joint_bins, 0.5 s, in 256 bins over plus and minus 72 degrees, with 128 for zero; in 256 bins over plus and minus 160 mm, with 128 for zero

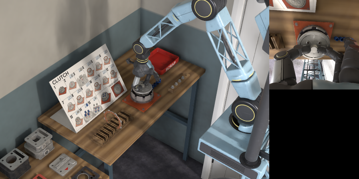R joints -4 27 0 114 -3 39 94, 650 30 91, 0 -3 -100, 3 -100 3, 17, tips 0 -22 157, 30 102 173, 0 18 160, -30 101 173. Torso joints 487. Base. Camera -359 1367 1486, 47 -60 -65, -78 -63 1

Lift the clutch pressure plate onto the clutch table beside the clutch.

129 125 129 127 128 133 126 4 128 128 128 128 127 128 128 128 128 128 125 129 128 128 128 128
